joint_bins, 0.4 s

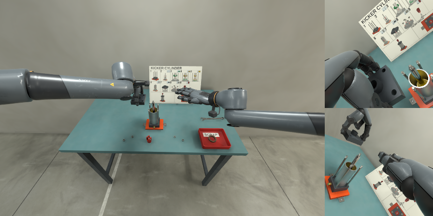R joints 84 88 -102 125 29 -12 66, 578 -136 239, 26 23 -94, 73 59 35, 28, tips 58 103 74, 33 142 96, 6 153 101, -22 144 97. L joints 98 66 -100 111 63 -55 77, 644 131 247, 0 0 -100, -100 2 0, 66, tips 16 -6 124, 27 -89 125, 6 -89 125, -14 -43 57. Torso joints 673. Base. Head 0 42. Camera 134 1 635, 74 0 -67, 0 -100 0

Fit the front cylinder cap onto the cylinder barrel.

127 128 129 128 127 127 129 74 128 128 128 128 128 128 128 128 128 128 128 128 128 94 134 106 130 119 138 137 129 128 128 128 128 128 128 128 128 128 128 128 129 128 128 128 128 128
